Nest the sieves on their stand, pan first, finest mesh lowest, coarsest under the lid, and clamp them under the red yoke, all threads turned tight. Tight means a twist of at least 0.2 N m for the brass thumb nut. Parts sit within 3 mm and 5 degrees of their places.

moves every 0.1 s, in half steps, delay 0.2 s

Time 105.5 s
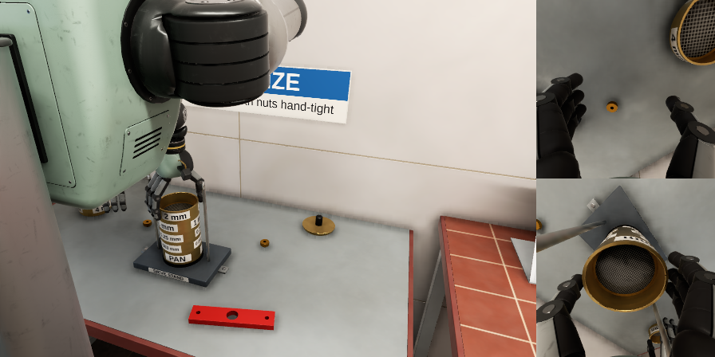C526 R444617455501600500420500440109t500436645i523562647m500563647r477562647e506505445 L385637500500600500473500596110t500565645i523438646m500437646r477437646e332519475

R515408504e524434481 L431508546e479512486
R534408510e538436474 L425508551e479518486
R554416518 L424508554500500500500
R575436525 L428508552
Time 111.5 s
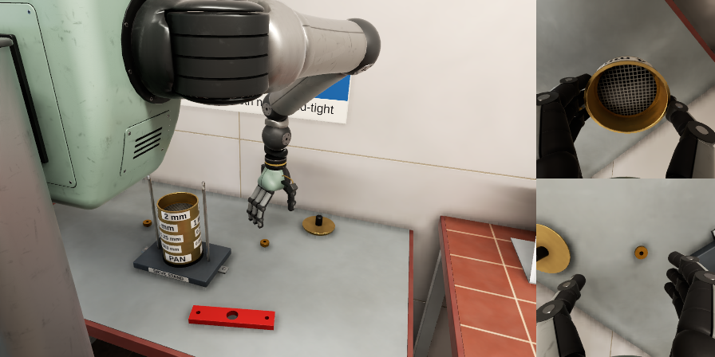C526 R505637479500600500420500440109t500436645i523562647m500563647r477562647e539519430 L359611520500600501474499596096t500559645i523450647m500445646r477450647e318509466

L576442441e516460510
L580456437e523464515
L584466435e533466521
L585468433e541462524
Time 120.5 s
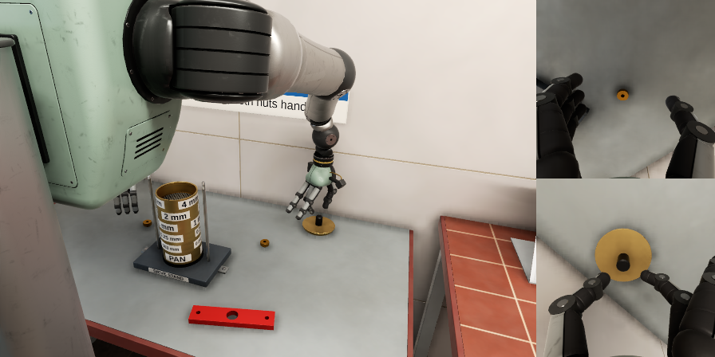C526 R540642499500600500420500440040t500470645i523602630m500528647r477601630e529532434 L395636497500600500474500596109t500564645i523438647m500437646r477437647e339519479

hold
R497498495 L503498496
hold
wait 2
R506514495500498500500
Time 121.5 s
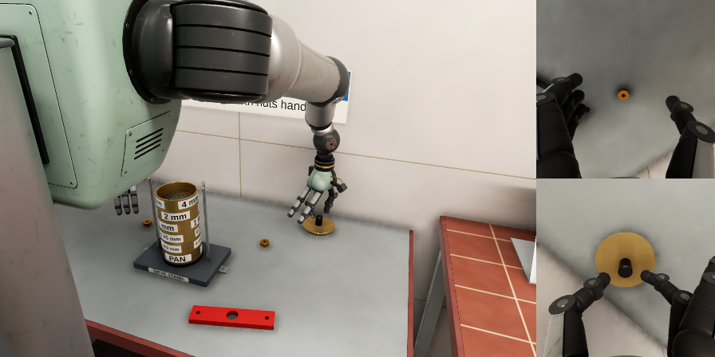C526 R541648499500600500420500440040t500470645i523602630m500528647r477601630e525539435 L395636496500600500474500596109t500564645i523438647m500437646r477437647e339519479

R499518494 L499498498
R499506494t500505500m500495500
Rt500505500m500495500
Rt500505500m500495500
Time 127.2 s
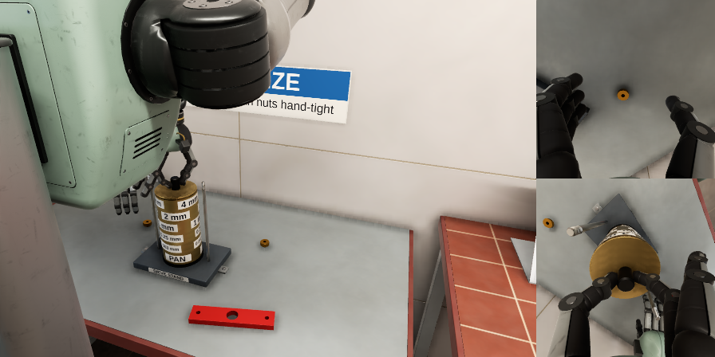C526 R444601455499600497420498440017t500482645i523586642m500516646r477588641e509497443 L395636497500600500474500596109t500564645i523438647m500437646r477437647e340519479

Rt500499500
Rt500499500i500502500m500500499
Rt500497500i500504498m500503500r500503498
Rt500492500i500509495m500507500r500507495
Rt500492500i500512492m500508500r500508494
Rt500495500i500508494m500505500r500508494
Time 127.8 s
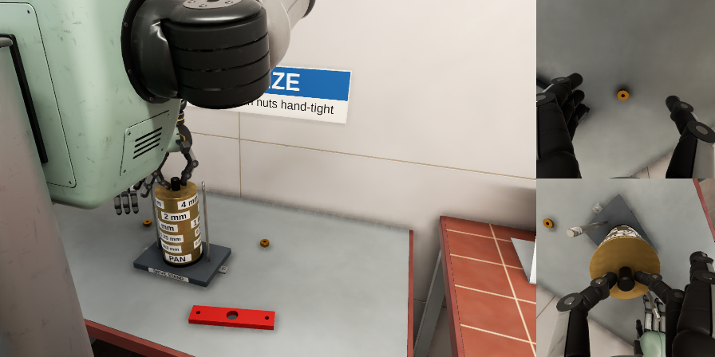C526 R444601455499600497420498440028t500476645i523591639m500522646r477592638e509497443 L395636497500600500474500596109t500564645i523438647m500437646r477437647e340519479

Rr500508493
Rt500499500i500504497r500506494
Rr500505496
Ri500504497
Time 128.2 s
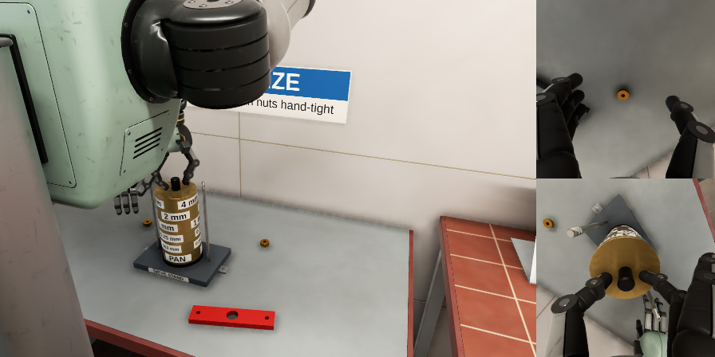C526 R444601455499600497420498440035t500473645i523595636m500526646r477599632e509497443 L395636497500600500474500596109t500564645i523438647m500437646r477437647e340519479

Ri500504496
Ri500504496
hold
Ri500502498
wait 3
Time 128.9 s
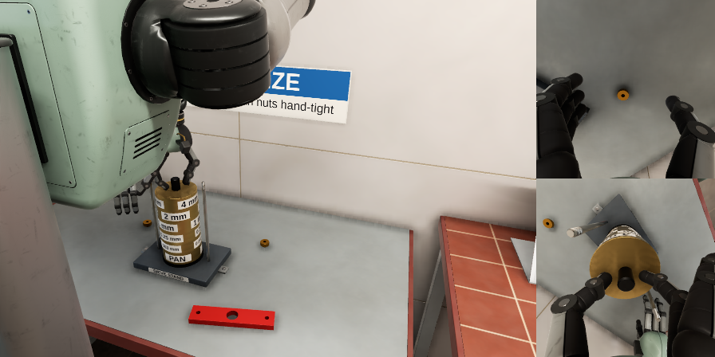C526 R444601455499600497420498440035t500473645i523596635m500526646r477603629e509497443 L395636497500600500474500596109t500564645i523438647m500437646r477437647e340519479

R502498499
hold
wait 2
R503484496
R503468496
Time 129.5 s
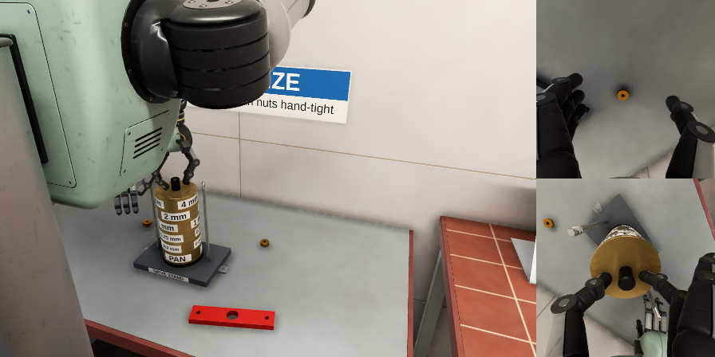C526 R444601455499600497420498440035t500473645i523596635m500526646r477603629e509497443 L395636497500600500474500596109t500564645i523438647m500437646r477437647e340519479

R501464497
R501470497
R501484497
R501494497
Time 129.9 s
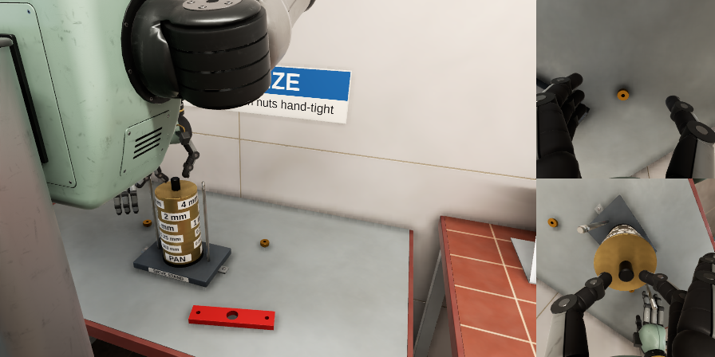C526 R444594455499600498420498440035t500473645i523596635m500526646r477603629e510493442 L395636496500600500474500596109t500564645i523438647m500437646r477437647e340519479

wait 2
Rt500497501i500503497m500503501r500499501
Rt500486504i500498501m500514503r500492506
Rt500473504i500489506m500526503r500484511
Rt500461501i500483509m500539500r500477514
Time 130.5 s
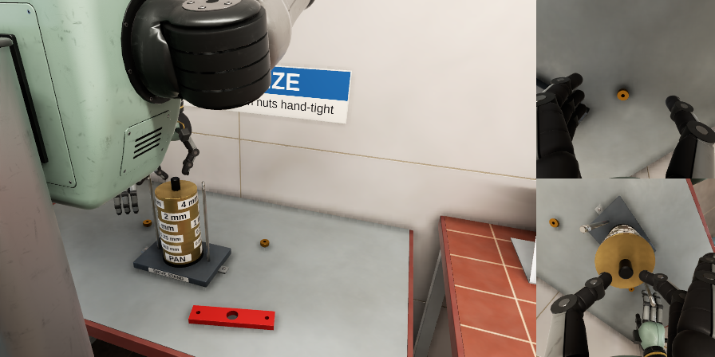C526 R444594455499600497420498440039t500471645i523595636m500527647r477602630e510492442 L395636497500600500474500596109t500564645i523438647m500437646r477437647e340519479

Rt500466497i500487506m500535497r500479511
Rt500477496i500495501
Rt500486496i500502498
Rt500491497
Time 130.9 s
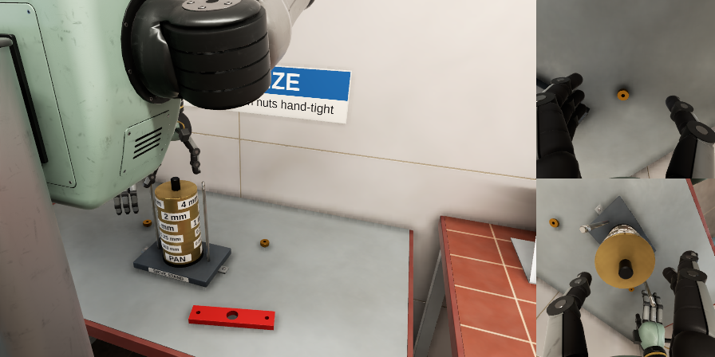C526 R444594455499600497420498440116t500434648i523574648m500568648r477578645e510492442 L395636497500600500474500596109t500564645i523438647m500437646r477437647e340519479

Rt500496498i500499499
R512498487500496500500t500502499i500494500m500497500r500495500
R531500473500490500500t500507500i500491501m500493500r500492501
R552502456502484499500t500509500i500491500m500490500r500490500
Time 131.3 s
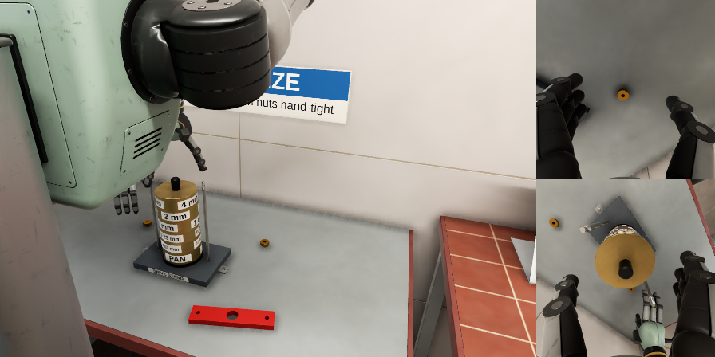C526 R444594455499600497420498440126t500425645i523575646m500573647r477574646e511492441 L395636497500600500474500596109t500564645i523438647m500437646r477437647e340519479

R570504440503476501500t500510500i500490500m500490500r500490500e563490470
R581510430503472501500t500509500i500490500m500490500r500490500e571492464
R582516427500472500500t500508500i500490500m500490500r500490500e573502463
R576526428500472500500t500506500i500489500m500489500r500489500e567514464
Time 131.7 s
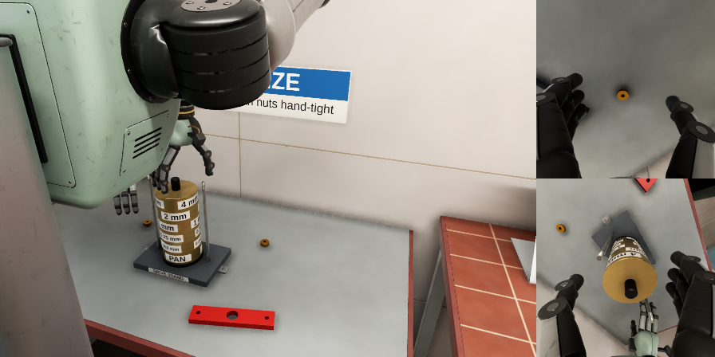C526 R459596443499600499432499427105t500437645i523560647m500560647r477559647e524491435 L395636496500600500474500596109t500564645i523438647m500437646r477437647e340519480

R569540427500472500500t500506500i500489500m500489500r500489500e558526468
R558554428502472499500t500507500i500489500m500489500r500489500
R548566431502472499500t500508500i500489500m500489500r500489500
R537578436502472499500t500509500i500490500m500491500r500495500
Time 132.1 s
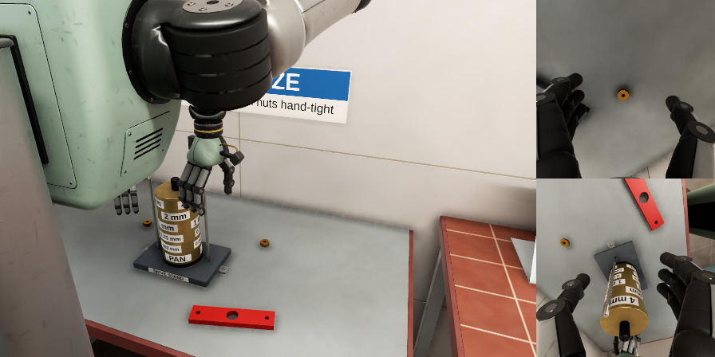C526 R474604428500600499449499414085t500444646i523547647m500546647r477546647e537496429 L395636497500600500474500596109t500564645i523438647m500437646r477437647e340519479

R527586442502472499500t500509500i500496500m500496500r500495500 L501498497
R518590446500474500500t500510499i500496500m500497500r500496500e524604486
R514594448502472499500t500510499e529624469
R510592450502472499500t500500499m500497500r500499500e535632449
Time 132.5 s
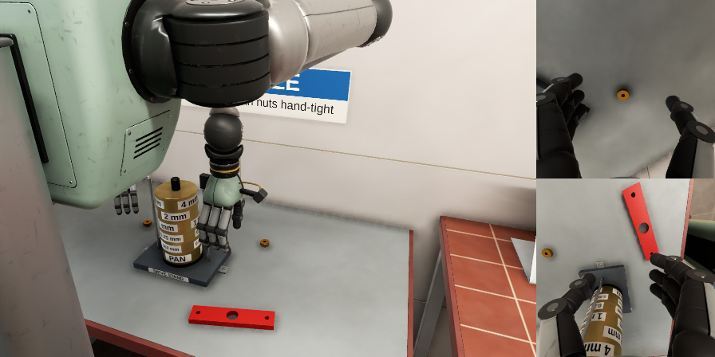C526 R480620417500600499466499406069t500452646i523539647m500539647r477540647e543515427 L395636496500600500474500596109t500564645i523438647m500437646r477437647e339519479

R510592450502472499500t500506499i500495499m500495499r500495499e529620438
R511580456502478499500t500502500i500500499m500499500r500499500e523588444
R509556469502484499500t500504500i500499500m500499500r500498500e519560450
R503534480502490499500i500502500m500502500r500501500e514540461
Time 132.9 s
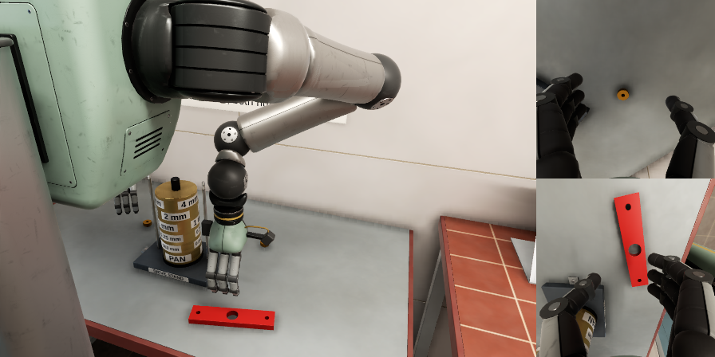C526 R482642405500600500488500401058t500459645i523535646m500535647r477536646e548539415 L396636496500600500474500596109t500564645i523438647m500437646r477437647e340519479

Rr500501500
R499502498
hold
hold
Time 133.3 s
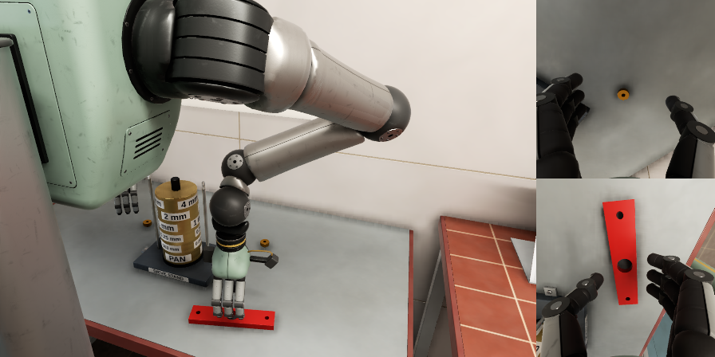C526 R483647403501600500492500400058t500461645i523537646m500537647r477536647e550545411 L395636496500600500474500596109t500564645i523438647m500437646r477437647e340519480

hold
R499498498
R497498499
hold
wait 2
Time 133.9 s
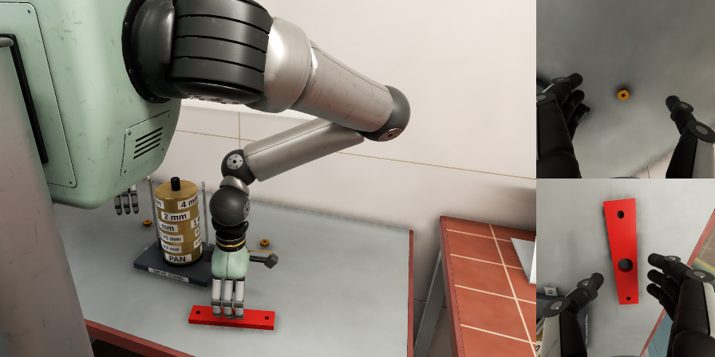C526 R482647403501600500492500400058t500461645i523537646m500537647r477537647e550545411 L395636496500600500474500596109t500564645i523438647m500437646r477437647e340519480

R497518499499498503500
R497536499
R499544498500498500500
R499540498t500502500i500498500m500498500r500498500
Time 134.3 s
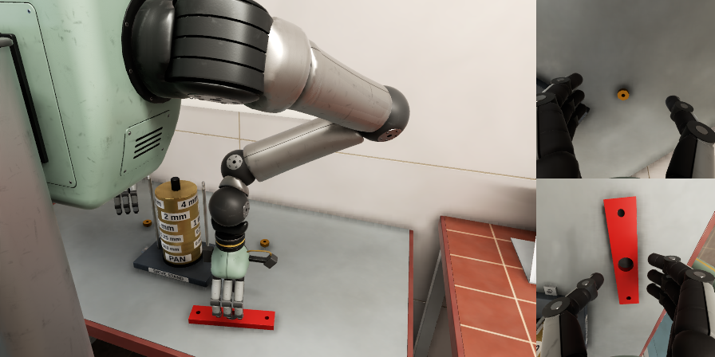C526 R482649404500600500493500400058t500461645i523537646m500537647r477537647e550547409 L395636496500600500474500596109t500564645i523438647m500437646r477437647e340519479

R497532499t500505500i500495500m500495500r500495500
R499520498t500508500i500492500m500491500r500492500
R501510497t500511500i500490500m500489500r500489500
Rt500512500i500489500m500489500r500488500
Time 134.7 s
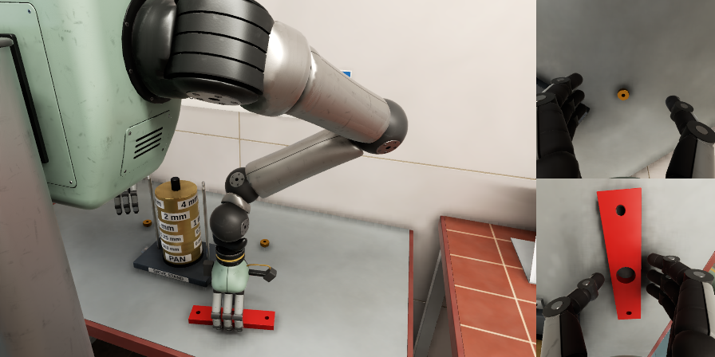C526 R481657404500600500494500400053t500464645i523534646m500534647r477534647e549551408 L395636496500600500474500596109t500564645i523438647m500437646r477437647e340519480

Rt500502500i500499500m500499500r500499500
Rt500508498i500497499m500497499r500498499
Rt500518493i500493497m500492497r500493497
Rt500525490i500488496m500488496r500488496
R499498498t500523492
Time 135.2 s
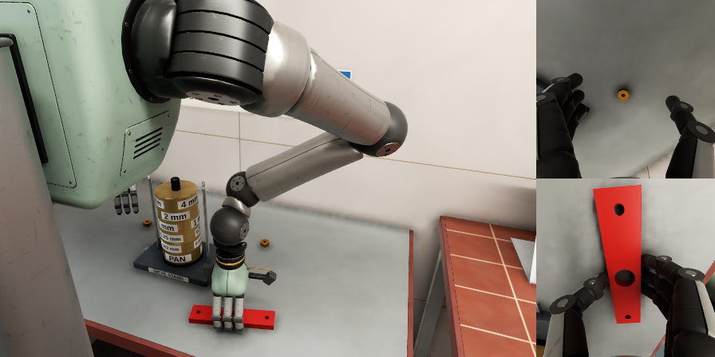C526 R481658404500600500494500400038t500471645i523527646m500527647r477527647e549551408 L395636496500600500474500596109t500564645i523438647m500437646r477437647e340519480

Rt500524491i500486496m500485496r500486496
Ri500486497
hold
R499494498
